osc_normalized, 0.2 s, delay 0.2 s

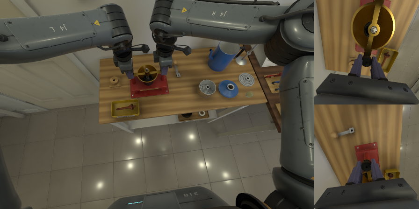R 558 -83 970, 0 0 -100, -100 0 0, 28. L 557 78 969, 0 0 -100, -100 0 0, 28. Base. Camera 212 -7 1490, 31 -4 -95, -13 -99 0

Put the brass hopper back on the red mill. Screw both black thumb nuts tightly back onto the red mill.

[0.000, 0.000, 0.000, 0.000, 0.000, -0.638, 1.00, 0.000, 0.000, 0.000, 0.000, 0.000, -0.651, 1.00, 0.000, 0.000, 0.000]
